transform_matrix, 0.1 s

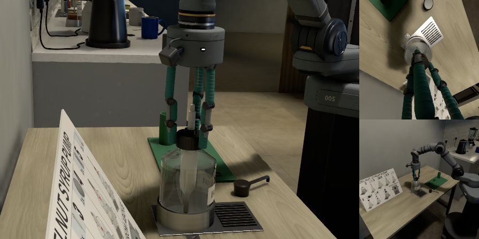R 614 -167 173, 0 1 -100, -68 73 1, 50. Base. Camera 1375 236 467, -83 -47 -29, -50 86 5
matrix: -0.731 -0.682 -0.001 0.614 -0.682 0.731 0.008 -0.167 -0.004 0.006 -1.000 0.173; gripper: 0.050
base: 0.000 0.000 0.000

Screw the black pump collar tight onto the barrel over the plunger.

matrix: -0.923 -0.385 -0.009 0.613 -0.385 0.923 0.001 -0.167 0.007 0.004 -1.000 0.173; gripper: 0.047
